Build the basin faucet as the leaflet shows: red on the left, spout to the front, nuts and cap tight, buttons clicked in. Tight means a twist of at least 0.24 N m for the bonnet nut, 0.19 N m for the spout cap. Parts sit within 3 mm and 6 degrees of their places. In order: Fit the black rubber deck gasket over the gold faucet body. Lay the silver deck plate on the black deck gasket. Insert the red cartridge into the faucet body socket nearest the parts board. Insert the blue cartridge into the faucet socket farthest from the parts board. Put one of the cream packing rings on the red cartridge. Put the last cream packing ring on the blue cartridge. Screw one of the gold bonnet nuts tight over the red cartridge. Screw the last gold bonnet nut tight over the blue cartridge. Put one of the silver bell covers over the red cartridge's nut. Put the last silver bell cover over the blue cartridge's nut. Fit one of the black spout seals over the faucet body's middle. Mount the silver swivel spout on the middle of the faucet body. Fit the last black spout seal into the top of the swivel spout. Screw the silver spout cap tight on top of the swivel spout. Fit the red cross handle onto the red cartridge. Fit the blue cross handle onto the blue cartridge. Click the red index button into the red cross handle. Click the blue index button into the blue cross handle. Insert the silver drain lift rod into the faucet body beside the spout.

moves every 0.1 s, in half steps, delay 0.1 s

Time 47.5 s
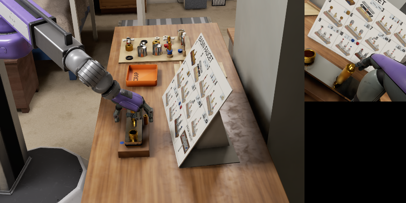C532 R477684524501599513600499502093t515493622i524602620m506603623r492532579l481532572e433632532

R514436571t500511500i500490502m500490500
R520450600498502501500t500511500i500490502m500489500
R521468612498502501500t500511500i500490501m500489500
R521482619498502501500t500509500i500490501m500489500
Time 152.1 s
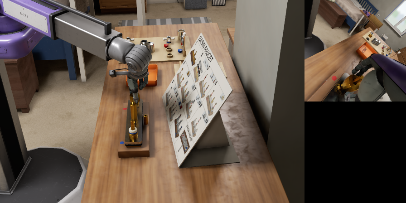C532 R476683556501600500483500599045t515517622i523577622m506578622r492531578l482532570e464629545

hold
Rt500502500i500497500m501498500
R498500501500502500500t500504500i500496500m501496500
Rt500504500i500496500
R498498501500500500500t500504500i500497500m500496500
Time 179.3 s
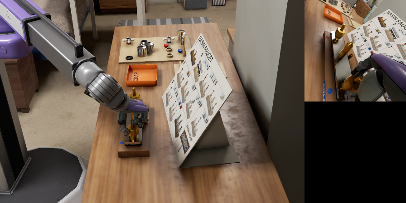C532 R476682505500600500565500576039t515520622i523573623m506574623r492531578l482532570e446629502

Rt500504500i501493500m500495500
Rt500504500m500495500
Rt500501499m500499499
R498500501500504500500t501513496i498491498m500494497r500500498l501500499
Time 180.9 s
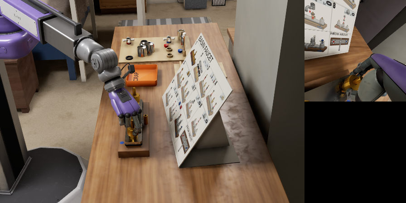C532 R477682505500600501551501414029t514525622i525567623m507569623r492528566l483531557e439628542

R500500500499622502500t505530488i496480495r500500497
R500498500499624502500
R498498501499624502500
R498500501499622504500
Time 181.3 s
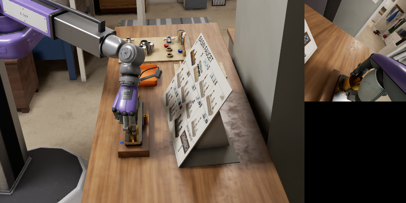C532 R477682505501600500470501405029t515525622i524568623m506569623r492528564l483531557e458629548

R500498500501610504500
R501498502501592504500
R501498502501560502500
hold
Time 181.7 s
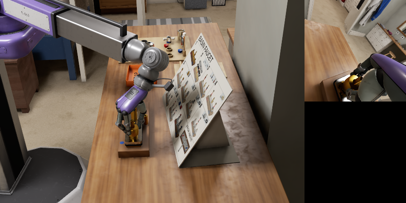C532 R477682505501600499415500447029t515525622i523568623m506569623r492528564l483531557e477629539

R501498502502506501500
hold
hold
Rt503521493i499487497m500489496
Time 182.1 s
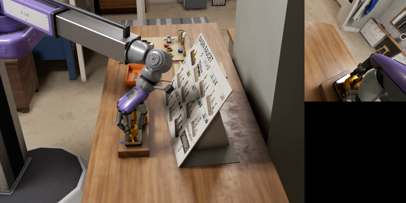C532 R477682505500600500412500452029t515525622i523567623m506569623r492528564l483531557e479629537

R501498502500502500500t501505499i500497499m500497499r500500499
Rt500499500i500501500m500501500r500500499
R501498502500494500500r499500500
R499498502502472499500t500499500i499500500m500500499r499500500
R499500502502448499500t500499500i499500500m500500499r500500499
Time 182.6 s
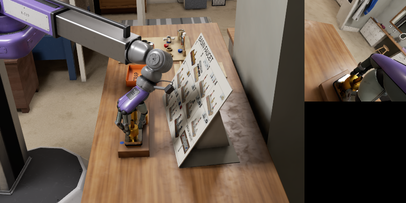C532 R477682505500600500412500452033t515523622i524570624m506571623r492528564l483531557e479629537

R499498502500420500500t500496500i499503500m500503500r500500499
R499498502498402501500t500494500i500508499m500507500r500500503l500499504
R499498502499392498500i500509499m500509500r499502509l500499507
R496498501499390498500t500498500i500504499m500505500l500500506
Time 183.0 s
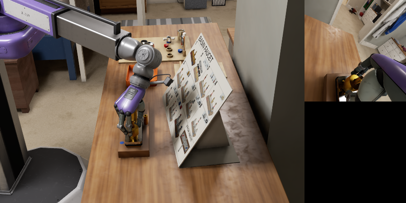C532 R477682505500600501446500416040t515520622i523574624m506575623r492528565l483531558e469629545

R496496501499390498500m500500501r500501504l500501504
R496496501499390498500m500497500r500501503l500502507
R498498501499390498500i501499500r500501503l500502507
R496498501499390496500r500501503
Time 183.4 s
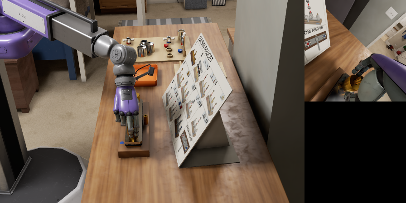C532 R477682506499600501519501402046t515517622i523578623m506578623r492530574l482531565e450629548

R496498499499390496500r500501502
R496498499501392498500
R498498499501392498500
R498496499501390498500l500500501
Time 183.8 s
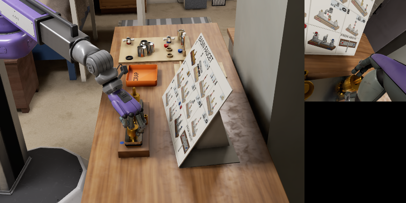C532 R477682506498600500581501441045t515517622i524577623m506577623r492532578l482532570e436629537

R498496499501388498500
R498498499503390497500
R498498499504390499500
R498498499504392499500
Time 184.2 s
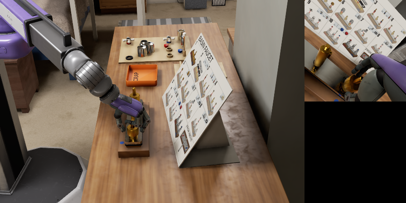C532 R477682506499600499599501514045t515518622i524577623m506577623r492532578l482532570e435629519

R499496498502406499500
R499496498502426499500
R498498501502456501500
hold
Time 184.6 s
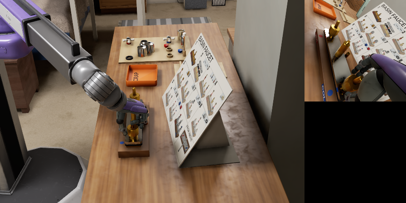C532 R477682505500600499571501571045t515518622i524577623m506577623r492532578l482532570e444629504

hold
hold
R498498501500502500500t500503500i500497500m500497500
Rt500505500i500495500m500495500
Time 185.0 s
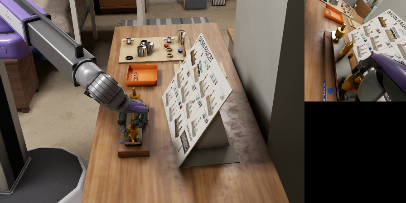C532 R476682505500600500565500576045t515518622i524577623m506577623r492532578l482532570e446629502

hold
R501498502500498500500t500504500i500497500m500495500
Rt500504500i500497500m500495500
Rt500504500m500495500
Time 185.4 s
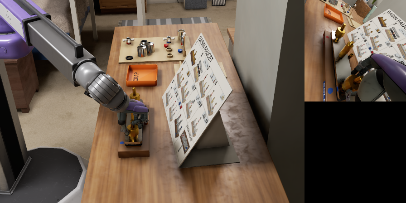C532 R477682505500600500565500576034t515523622i524572623m506571623r492532578l482532570e446629502

Rt500499500i500497501m500501500
R498498501500506500500m500501500
R498498501500528500500i500495500
R499498502500558500500t501509498i499495499m500495499
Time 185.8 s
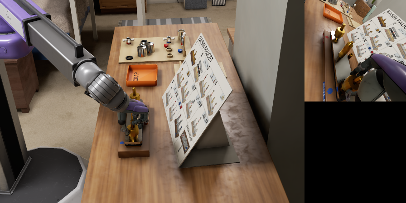C532 R477682505500600500567500574034t515522622i524570624m506572623r492532578l482532570e446629502

R499498502500588500500t502518495i498490498m500490497r500499496l501499497
R499498502500612500500t502521494i498489498m500489497l502499496
R498498501498620499500t502523493i498488497m500489496r500499496
R499498502498624499500t503525491i498486496m499487495r500499496l502500496
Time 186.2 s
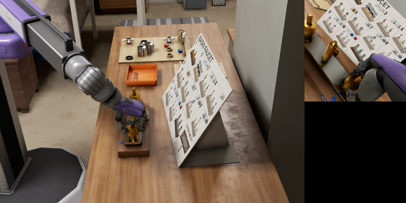C532 R477682505499600501598501519030t514524622i524568623m506569623r492531575l483531567e437629513

R501498502498620501500t504528490i497484496m499485495r500499496l501499496
R500498500498618501500t505531488i497483496m499484494r500499496l501499496
R500498500496616501500r500499496l501499496
R499498502496614501500t504530488i498483495r500499496l501500497
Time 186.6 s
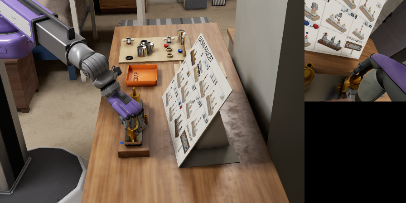C532 R477682505499600502580502440029t515525622i524568623m505569623r492530571l483530562e435629534

R501498502496614501500t503530488i498482495r500499496l501500497
R500498500498618501500r500499496
R500498500499624502500r500500496
R500498500499626502500l500501499
